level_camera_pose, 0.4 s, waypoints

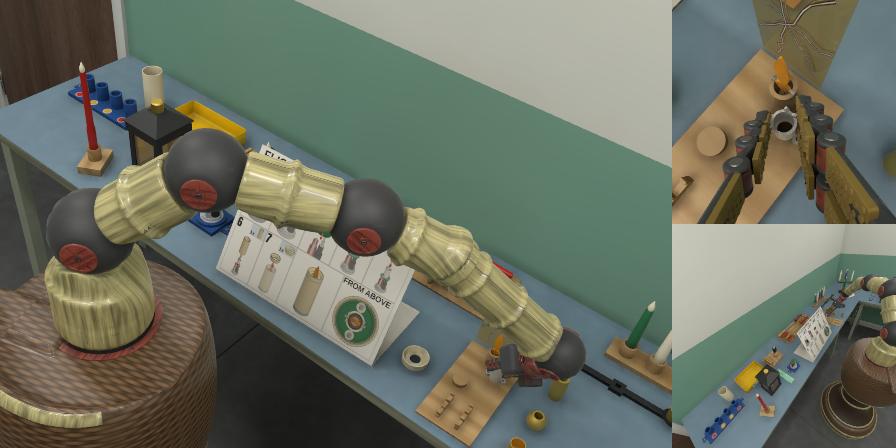R 434 1131 907, -4 83 55, 100 1 7, 23. Base. Camera 1183, 6 66 75, 100 -9 0
R609783477496583555600501507023 B500500500

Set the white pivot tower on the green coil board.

R586763465501586551587474542018
